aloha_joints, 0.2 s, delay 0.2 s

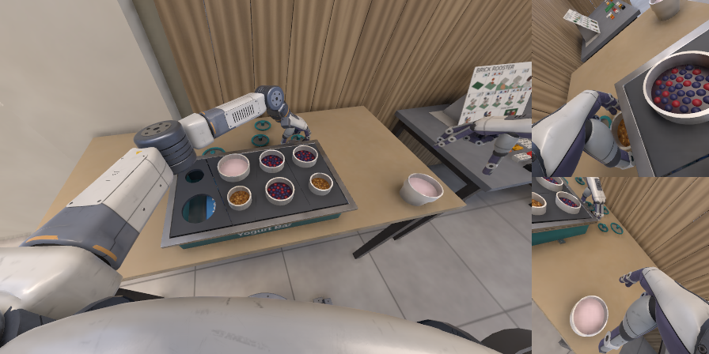R joints 124 88 -114 91 112 -69 -34, 494 -495 202, 0 0 -100, 82 57 0, 96, tips 15 -12 123, 24 105 125, 6 106 126, -10 41 66, -21 39 60. L joints 79 5 -80 51 94 -57 -30, 670 -74 70, 0 0 -100, -35 94 0, 77, tips 15 -1 124, 23 -93 125, 6 -93 126, -10 -40 66, -21 -40 59. Torso joints 609. Base. Camera 126 5 535, 62 4 -78, 6 -100 0
[1.386, 0.096, -1.402, 0.883, 1.643, -0.995, -0.527, 0.80, 0.015, -0.001, 0.124, 0.023, -0.093, 0.125, 0.006, -0.093, 0.126, -0.010, -0.040, 0.066, -0.021, -0.040, 0.059, 2.160, 1.529, -1.985, 1.584, 1.948, -1.196, -0.590, 1.00, 0.015, -0.012, 0.123, 0.024, 0.105, 0.125, 0.006, 0.106, 0.126, -0.010, 0.041, 0.066, -0.021, 0.039, 0.060, 0.609, 0.000, 0.000, 0.000]

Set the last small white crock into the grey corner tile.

[1.379, 0.096, -1.403, 0.884, 1.640, -0.991, -0.530, 0.62, 0.015, -0.009, 0.125, 0.023, -0.086, 0.126, 0.006, -0.086, 0.126, -0.010, -0.040, 0.066, -0.021, -0.040, 0.059, 2.160, 1.529, -1.986, 1.584, 1.948, -1.196, -0.590, 1.00, 0.015, -0.012, 0.123, 0.024, 0.105, 0.125, 0.006, 0.106, 0.125, -0.010, 0.041, 0.066, -0.021, 0.039, 0.059, 0.609, 0.000, 0.000, 0.000]
